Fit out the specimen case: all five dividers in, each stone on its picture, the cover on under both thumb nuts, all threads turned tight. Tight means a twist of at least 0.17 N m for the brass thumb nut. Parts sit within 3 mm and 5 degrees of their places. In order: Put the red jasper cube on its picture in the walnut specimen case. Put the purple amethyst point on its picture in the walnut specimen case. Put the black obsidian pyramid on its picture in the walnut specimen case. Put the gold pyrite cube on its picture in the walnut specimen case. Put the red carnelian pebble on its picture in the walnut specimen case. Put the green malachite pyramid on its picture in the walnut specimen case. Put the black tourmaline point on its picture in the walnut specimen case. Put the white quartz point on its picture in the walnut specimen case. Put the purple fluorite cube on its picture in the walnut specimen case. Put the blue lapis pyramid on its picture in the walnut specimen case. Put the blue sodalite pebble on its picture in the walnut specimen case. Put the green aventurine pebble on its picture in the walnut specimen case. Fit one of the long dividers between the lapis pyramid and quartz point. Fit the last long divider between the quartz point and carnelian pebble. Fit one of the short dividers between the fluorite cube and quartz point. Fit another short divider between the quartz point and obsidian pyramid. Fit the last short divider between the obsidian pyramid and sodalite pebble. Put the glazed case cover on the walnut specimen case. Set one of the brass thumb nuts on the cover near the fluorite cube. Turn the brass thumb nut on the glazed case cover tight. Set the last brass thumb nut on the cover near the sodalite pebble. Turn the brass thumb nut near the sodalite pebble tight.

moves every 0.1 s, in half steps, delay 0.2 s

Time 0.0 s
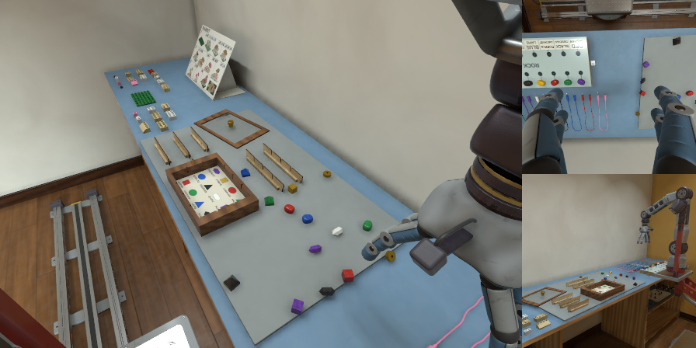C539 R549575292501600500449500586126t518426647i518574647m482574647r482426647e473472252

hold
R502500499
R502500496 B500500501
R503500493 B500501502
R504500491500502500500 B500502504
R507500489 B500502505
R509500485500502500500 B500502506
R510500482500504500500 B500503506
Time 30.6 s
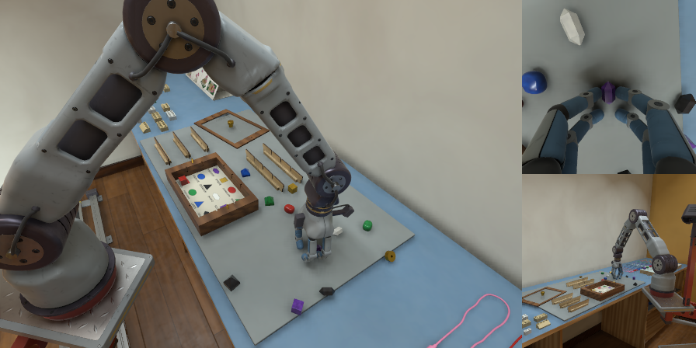C539 R532653364498600499527500404017t518484647i518517647m482516647r482485647e474518351

Rt500505498i500493498m500496499r500505498
hold
hold
hold
hold
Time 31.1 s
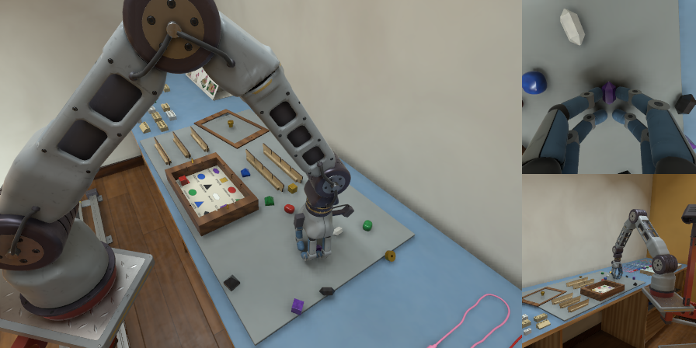C539 R532653364498600499527500404016t518484647i518517647m482511645r482490645e474518351

hold
R498498501
R497488502
R493472507500498500500
R483452515500490500500
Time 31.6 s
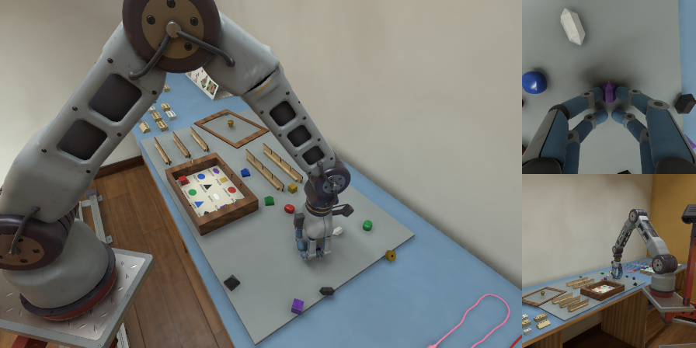C539 R532651364497600499527500404016t518485647i518517647m482511645r482490645e473518351

R474440526500482500500
R461442539502472499500
R447454555503462501500
R434472565501452502500
R429486571501446502500
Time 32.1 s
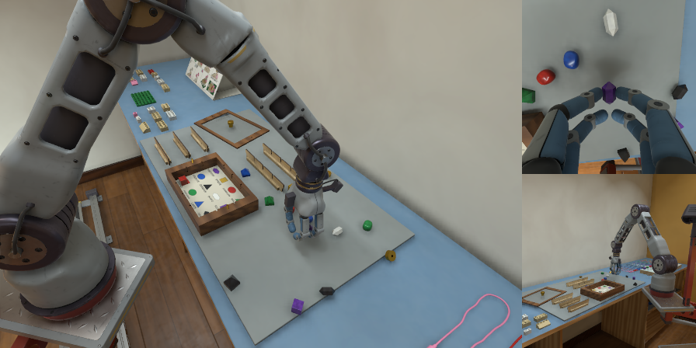C539 R523638373498600500546501411016t518485647i518517647m482511645r482491645e461508353

R426494574503442501500
R425498576503440501500
R425500576502438499500
R425500576502438499500
R425498576503438501500
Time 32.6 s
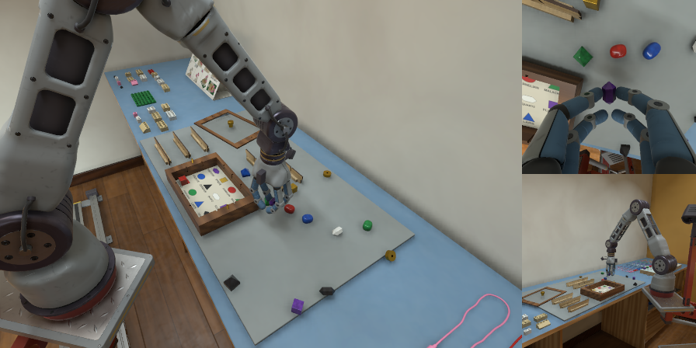C539 R503637393499600499586501448016t518485647i518517647m482511645r482491645e449503362

R424500574503438501500
R425500576503440501500
R425500576501440502500
R426500574501440502500
R426502574503440501500
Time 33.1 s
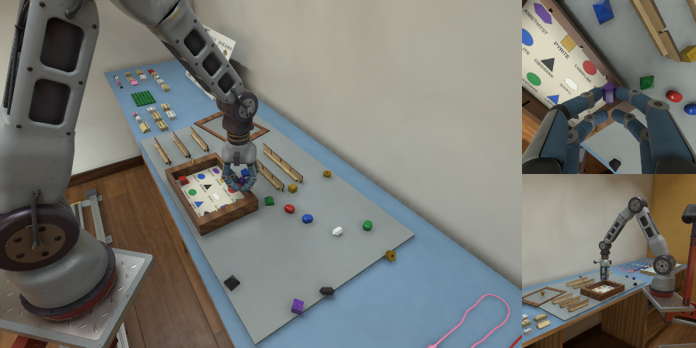C539 R482637413499600499600501504016t518485647i518517647m482511645r482491645e439501371

R425504576502446499500
R425510573502454499500
R436520564501464502500
R449530551501474502500
R466532533501486502500
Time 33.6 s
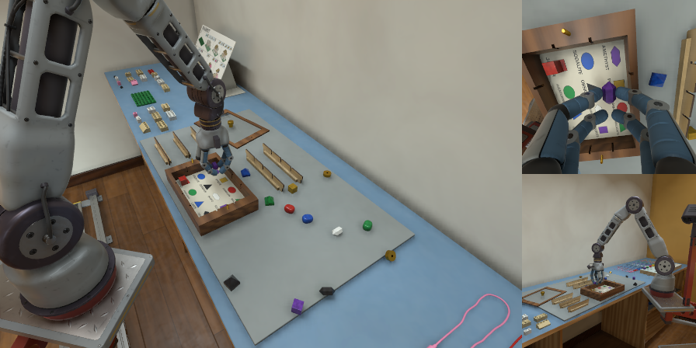C539 R461640434500600500586500551016t518485647i518517647m482511645r482491645e430503382

R481528519
R494516509
hold
R500500500
hold
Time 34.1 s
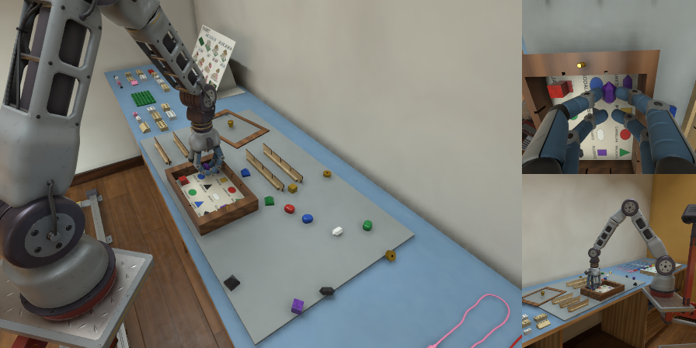C539 R457644438499600500584500554016t518485647i518517647m482511645r482491645e430506388

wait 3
R500510500
R500520500
R498524501499500498500
R498520501
R500516500
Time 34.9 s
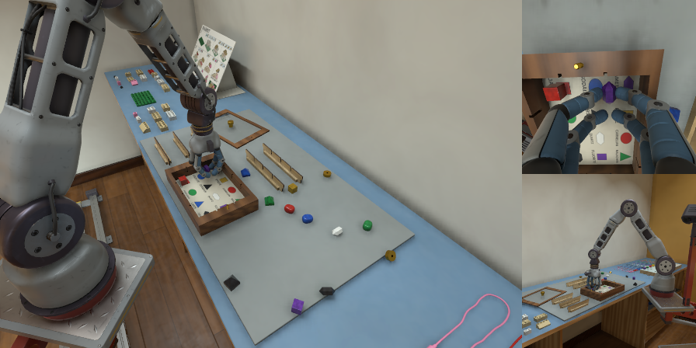C539 R457648438500600500584500554016t518485647i518517647m482511645r482491645e431508390

R500510500
R500504500
hold
hold
Rt500502500i500496499
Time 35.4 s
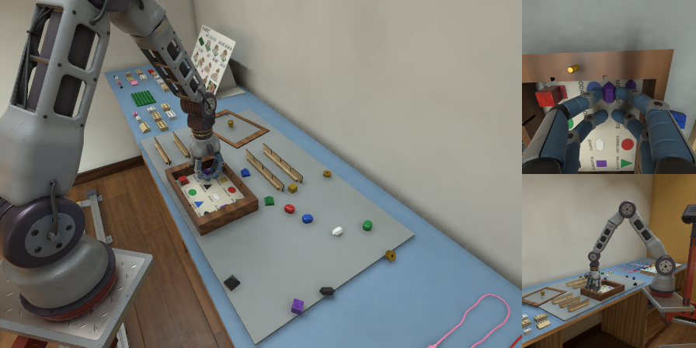C539 R457650438500600500584500554016t518485647i518517647m482511645r482491645e432509392

Rt500499500i500499500
Ri500501500m500501500r500499500
Ri500501500
Rt500499500i500502500m500502500r500498500
Rm500502500r500498500
